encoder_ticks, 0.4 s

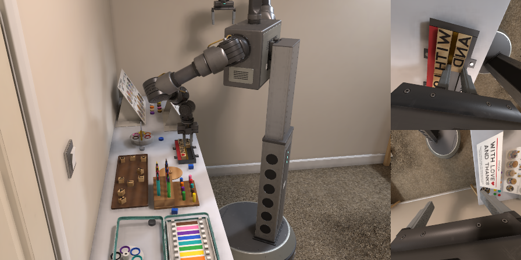R joints 168 45 -130 125 -84 52 -150, 343 -352 1389, 0 0 -100, 84 54 0, 110. L joints 62 22 -112 108 -66 -35 -63, 335 158 815, 0 0 -100, -84 -54 0, 24. Torso joints 876. Base. Camera -449 1698 1706, 39 -82 -42, -90 -43 -1
3960,2560,569,3465,1091,2645,346,110,2757,2298,770,3280,1296,1655,1328,24,876,0,0,2048

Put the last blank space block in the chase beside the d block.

3960,2560,569,3465,1091,2645,346,110,2755,2295,770,3277,1297,1656,1327,34,876,0,0,2048
